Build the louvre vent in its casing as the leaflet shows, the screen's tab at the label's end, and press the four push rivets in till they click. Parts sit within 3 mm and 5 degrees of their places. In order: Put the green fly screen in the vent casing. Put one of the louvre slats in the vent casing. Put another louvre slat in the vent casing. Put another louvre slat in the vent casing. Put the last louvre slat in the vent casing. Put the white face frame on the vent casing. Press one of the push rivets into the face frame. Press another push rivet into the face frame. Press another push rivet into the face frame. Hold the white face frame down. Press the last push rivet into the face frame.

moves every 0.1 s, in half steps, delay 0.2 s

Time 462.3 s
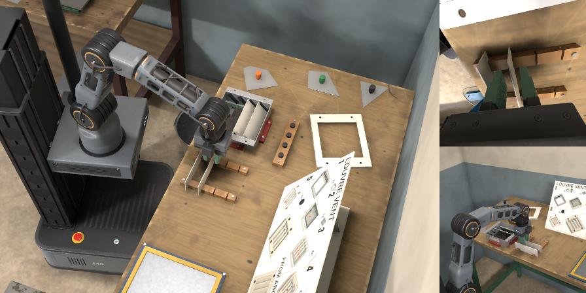C555 R493836475500600500593500464023e420767514

hold
R500496500
R500484500
R501466502
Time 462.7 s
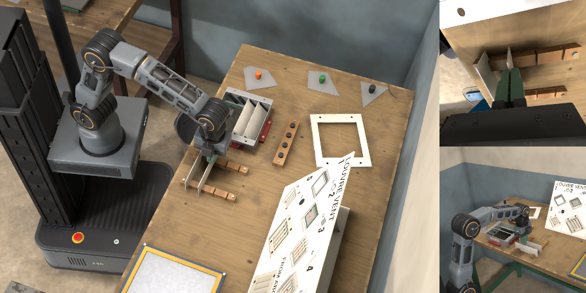C555 R493836475500600500593500464001e420767514

R502442503
R502426509499500498500
R504434528497500490500
R506454554494500479500
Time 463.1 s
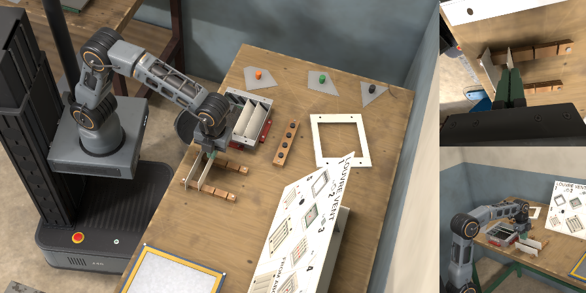C555 R493829475500600499593499464001e419767514

R510480581490500467500
R511496603488498459500
R512504614487498454500
R514506616489498453500
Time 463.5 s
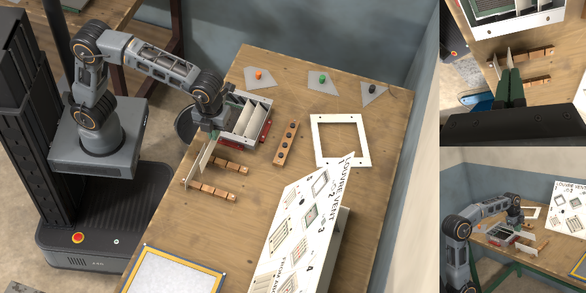C555 R494819483511599496593488464001e409764521

R513506619488498451500
R512504614487498454500
R511508605488498459500
R510514588492498463500
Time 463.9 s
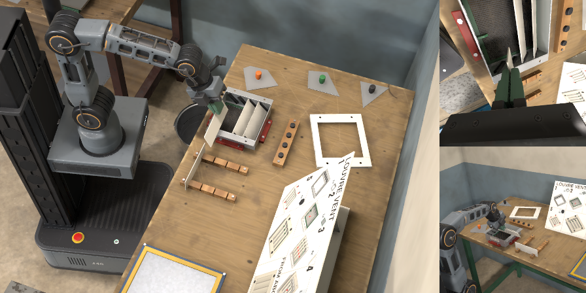C555 R497819507543590487584456468001e391763526

R506520561496498475500
R503524533497498487500
R503520513
R501512504
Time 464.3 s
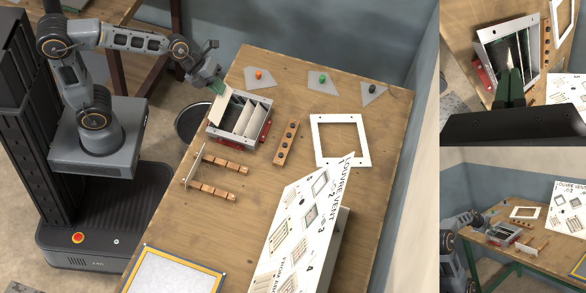C555 R499822528567572481567431473001e385764524

hold
hold
hold
R503504498
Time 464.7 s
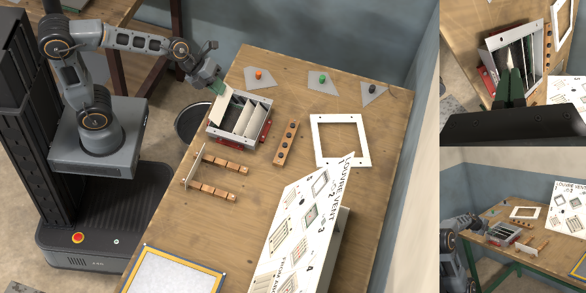C555 R499825530568570481566429474001e386764523

R506506495
R508508494
R509508495
R508508497
R508508494
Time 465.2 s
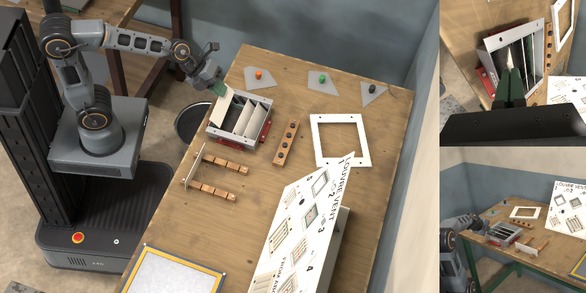C555 R501826529568571481566429474001e387764524

R508510494
R512514496
R519518495497502500500
R524522494494506502500
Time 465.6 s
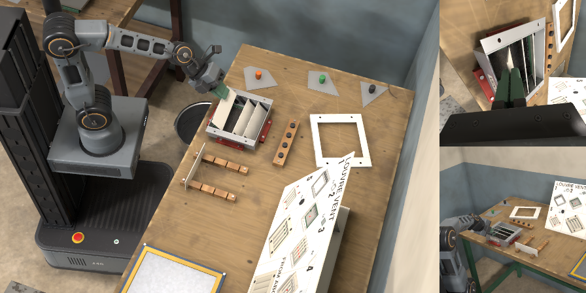C555 R502828528568571481566429474001e390763524

R527528492494506502500
R527528492496506501500
R522524493
R514516495498502501500
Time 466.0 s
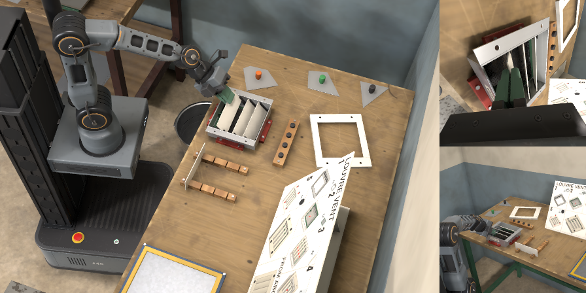C555 R507833527567571477566429474001e397763526

R506508495
hold
R500500500
hold
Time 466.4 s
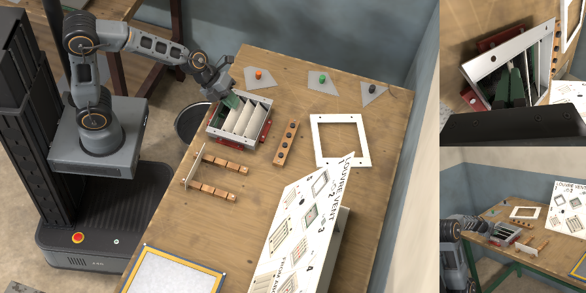C555 R510837525566571475566429474001e403763526

R500500500500500500511
hold
hold
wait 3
R498498501
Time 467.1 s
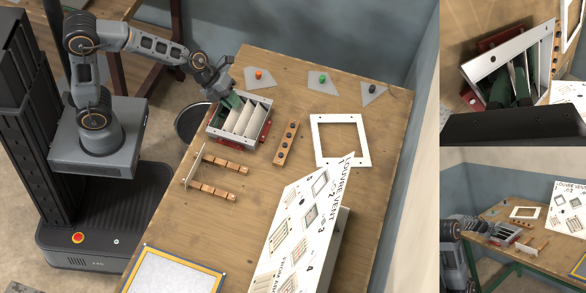C555 R510837525566571475566429474012e403763526

R491490505
R480480507
R465464510
R455456507501500504512
R455462487504500512500
